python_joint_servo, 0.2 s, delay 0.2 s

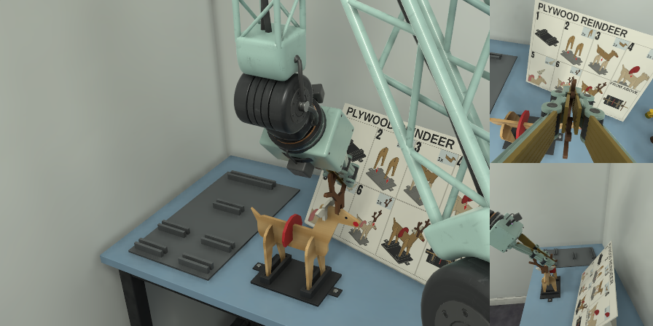R joints 31 35 143 60 -43 -3, 439 -473 262, 2 -69 -72, -100 -3 0, 5. Torso joints 162. Camera -16 448 845, 53 -71 -47, -82 -56 -8
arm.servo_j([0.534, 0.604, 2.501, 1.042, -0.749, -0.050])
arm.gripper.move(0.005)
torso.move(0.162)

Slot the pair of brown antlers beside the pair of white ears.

arm.servo_j([0.532, 0.623, 2.499, 1.028, -0.757, -0.027])
arm.gripper.move(0.000)
